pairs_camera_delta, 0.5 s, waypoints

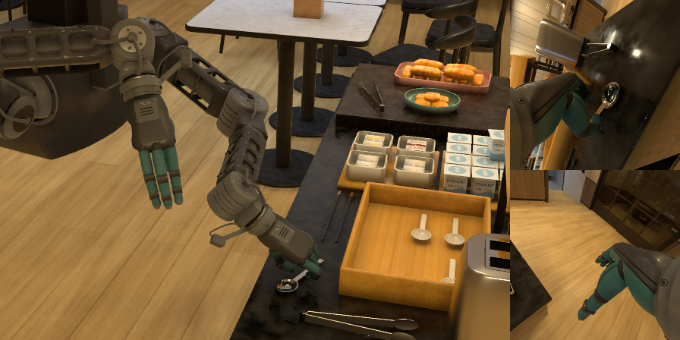R -133 17 1303, 15 87 46, 18 44 -88, 96, tips 15 -12 123, 21 106 124, 4 106 125, -13 107 122. L 93 207 1633, 30 63 72, -82 -22 53, 15, tips 17 -26 106, 17 -68 108, 6 -44 74, -10 -40 66. Base. Camera 903, 2 -90 -43

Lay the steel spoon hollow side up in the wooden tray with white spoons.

R: position x=+0 y=+0 z=+0 | L: position x=-1 y=+14 z=+6 rotation rx=-0.1 ry=+0.0 rz=+0.1 grip=-1 thumb thumb_x=+0 thumb_y=+0 thumb_z=+0 index index_x=+0 index_y=+0 index_z=+0 middle middle_x=+0 middle_y=+0 middle_z=+0 ring ring_x=+0 ring_y=+0 ring_z=+0 | base forward=+0 left=+0 turn_left=+0.0
